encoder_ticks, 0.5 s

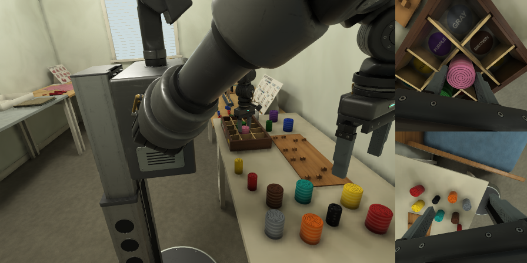R joints 149 46 -130 120 -79 36 -142, 420 -360 343, 0 0 -100, -90 -43 0, 110. L joints 106 58 -124 115 -68 -1 81, 439 411 78, 0 0 -100, -89 -45 0, 53. Torso joints 720. Base. Camera 110 -680 571, 6 91 -41, 99 -10 -7
3744,2577,574,3412,1153,2458,428,110,3257,2708,634,3353,1274,2039,2965,53,720,0,0,2048

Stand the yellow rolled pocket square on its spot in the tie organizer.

3744,2576,574,3411,1153,2459,427,110,3254,2708,638,3351,1272,2039,2969,68,719,0,0,2048
